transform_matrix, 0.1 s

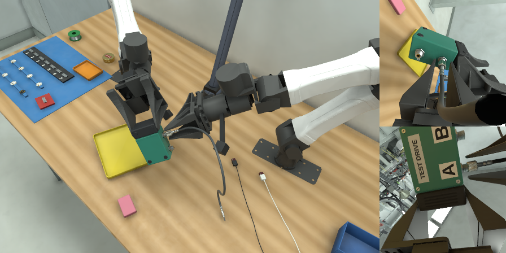R 322 -1 199, 79 61 3, -57 72 39, 60. L 290 49 190, 57 -73 -38, 1 -46 89, 24. Camera 621 315 719, -54 -35 -77, -56 83 2
right matrix: -0.216 -0.575 0.789 0.322 0.324 0.720 0.613 -0.001 -0.921 0.388 0.030 0.199; gripper: 0.060
left matrix: 0.821 0.013 0.570 0.290 0.512 -0.458 -0.727 0.049 0.252 0.889 -0.383 0.190; gripper: 0.024

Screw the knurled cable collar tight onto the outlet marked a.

right matrix: -0.216 -0.574 0.790 0.322 0.324 0.721 0.612 -0.001 -0.921 0.388 0.030 0.199; gripper: 0.050
left matrix: 0.822 0.004 0.570 0.290 0.507 -0.462 -0.727 0.049 0.260 0.887 -0.382 0.191; gripper: 0.026
